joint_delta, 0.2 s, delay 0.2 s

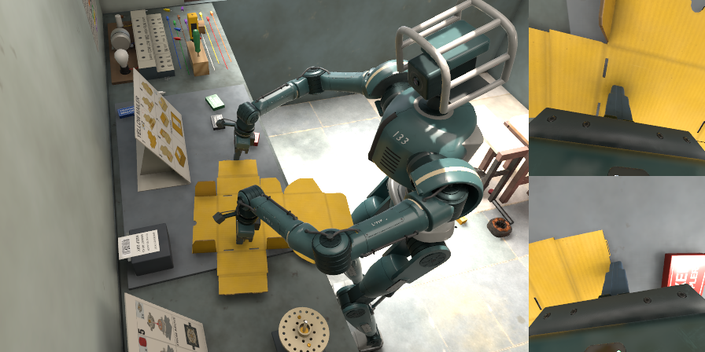R joints 57 44 -64 86 59 -81 37, 546 -266 26, 22 0 -98, 0 -100 0, 0. L joints 82 24 -101 80 77 -70 59, 547 102 28, 18 0 -98, -1 -100 0, 0. Torso joints 429. Base. Camera 545 847 1148, -6 -67 -74, -100 7 2

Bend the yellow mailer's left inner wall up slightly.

R501512529508549503489500 L491497497493497509498500 B500500500
